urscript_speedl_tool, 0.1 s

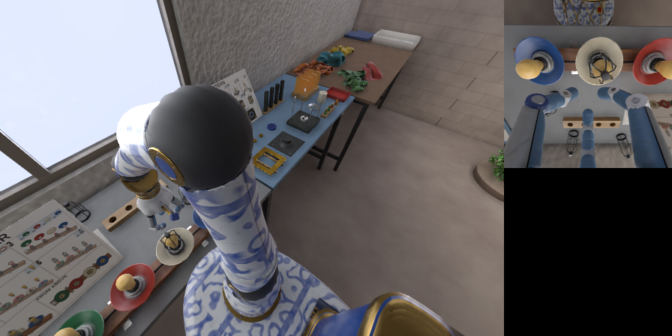R -269 576 296, -3 100 2, -93 -2 -37, 35, tips 0 -26 147, 22 13 146, -22 13 146. Base. Camera 1602, 0 76 65, 100 0 0

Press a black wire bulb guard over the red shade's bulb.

speedl(in_tool([-0.237, -0.077, 0.062, 0.03, 0.03, 0.00]), a=5)
rq_move(192)
set_thumb([0.000, 0.000, 0.000])
set_index([0.000, 0.000, 0.000])
set_middle([0.000, 0.000, 0.000])
set_base([0.000, 0.000, 0.00])
